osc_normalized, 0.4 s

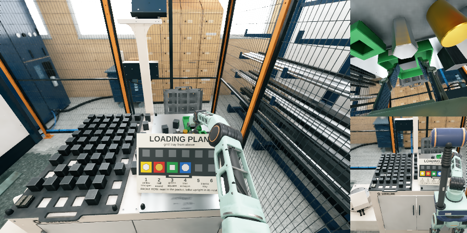R 902 -56 47, 67 1 -75, -2 100 0, 57. Base. Camera 9 131 708, 84 -4 -54, -5 -100 0

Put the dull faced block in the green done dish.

[-0.072, -0.001, 0.028, 0.011, -0.019, 0.001, 0.18, 0.000, 0.000, 0.000]
